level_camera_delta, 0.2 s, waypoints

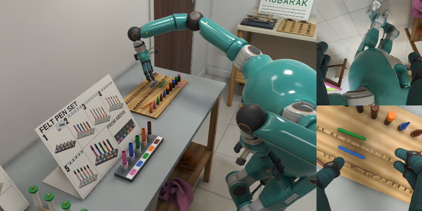R -39 784 1455, 33 94 -1, 0 -1 -100, 82, tips 0 -50 146, 12 49 147, -12 49 147. L 304 677 694, 31 91 28, -68 1 73, 126, tips 0 75 145, 12 -74 147, -12 -74 147. Base. Camera 888, 0 56 83, 100 0 0

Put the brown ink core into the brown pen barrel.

R500500530502526510501t500500500i500500500m500500500 L500500500500501501500 B500500500
